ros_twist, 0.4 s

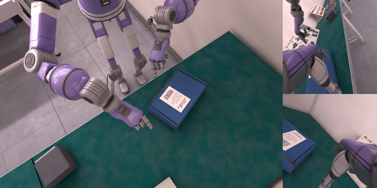R 656 -81 150, 14 10 -99, 80 58 17, 70, tips 15 -12 123, 15 101 125, 7 44 74, -10 40 66. L 445 111 104, 24 14 -96, -60 80 -3, 70, tips 15 12 123, 15 -103 125, 6 -44 74, -10 -40 66. Base. Camera 841 -72 830, -39 6 -92, 39 92 -10

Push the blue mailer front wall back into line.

right_twist: {linear: {x: -0.016, y: -0.042, z: 0.030}, angular: {x: 0.00, y: 0.00, z: 0.00}}
right_gripper: {position: 0.070}
right_thumb: {thumb_x: 0.000, thumb_y: 0.000, thumb_z: 0.000}
right_index: {index_x: 0.000, index_y: 0.000, index_z: 0.000}
right_middle: {middle_x: 0.000, middle_y: 0.000, middle_z: 0.000}
right_ring: {ring_x: 0.000, ring_y: 0.000, ring_z: 0.000}
left_twist: {linear: {x: -0.029, y: -0.050, z: 0.096}, angular: {x: -0.14, y: 0.10, z: 0.29}}
left_gripper: {position: 0.070}
left_thumb: {thumb_x: 0.000, thumb_y: 0.000, thumb_z: 0.000}
left_index: {index_x: 0.000, index_y: 0.000, index_z: 0.000}
left_middle: {middle_x: 0.000, middle_y: 0.000, middle_z: 0.000}
left_ring: {ring_x: 0.000, ring_y: 0.000, ring_z: 0.000}
cmd_vel: {linear: {x: 0.000, y: 0.000}, angular: {z: 0.000}}
